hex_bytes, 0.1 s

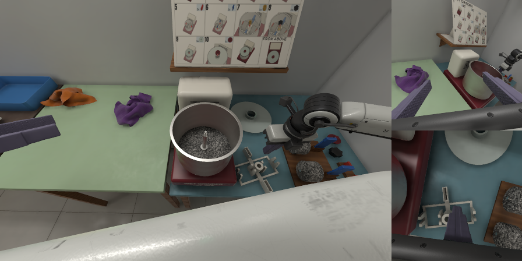R 277 487 247, -1 99 12, 100 1 5, 0. L -331 249 189, 68 34 65, 73 -42 -54, 128. Base. Camera 595, 0 82 57, 100 0 0

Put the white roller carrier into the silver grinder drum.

7D67EB7F880A7E57C7FFC800800800800800800000800800800
